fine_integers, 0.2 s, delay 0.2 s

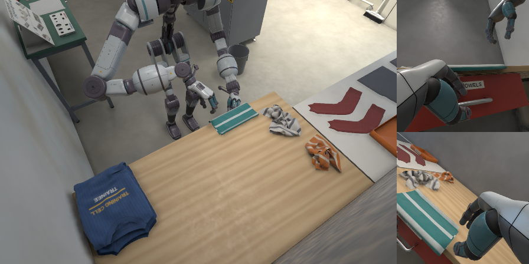R 569 -72 919, 27 8 -96, 91 30 28, 44, tips 21 26 153, 30 90 155, 6 91 155. L 540 123 699, 62 -63 -47, -61 -2 -79, 30, tips 21 -33 153, 30 -84 155, 6 -83 154. Base. Camera 1301 -560 1971, -49 28 -83, 50 87 0
56868,-7249,91936,17264,23945,3300,4443,2145,2558,15331,2980,9010,15461,597,9072,15465,54042,12312,69924,-14895,20854,-15297,3013,2124,-3279,15334,2967,-8353,15492,568,-8312,15431,0,0,0

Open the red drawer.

56866,-7254,91931,17265,23948,3307,4455,2168,2560,15353,2976,9031,15464,599,9062,15471,55194,11144,69081,-14902,20867,-15268,3014,2128,-3301,15350,2964,-8337,15512,569,-8379,15483,6,-7,0
